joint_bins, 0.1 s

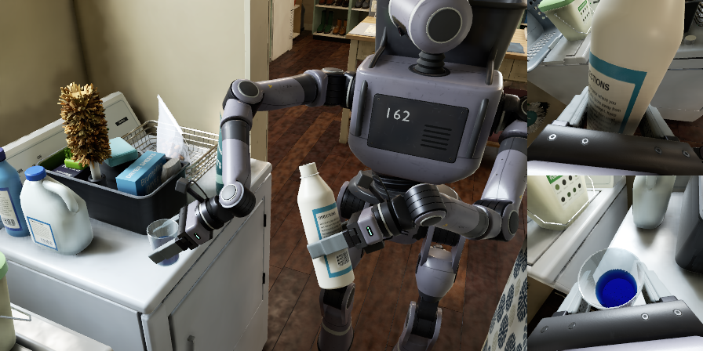R joints 98 33 -124 67 -130 77 110, 632 -448 92, 39 -74 -55, -88 -47 1, 68. L joints 57 -6 -31 70 57 -70 123, 575 -105 172, 27 -81 -51, -93 -8 -37, 70. Torso joints 426. Camera 1235 62 738, -78 -34 -52, -41 91 1

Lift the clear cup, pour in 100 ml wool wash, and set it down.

119 119 130 96 135 127 120 170 122 129 126 133 134 132 134 179 128
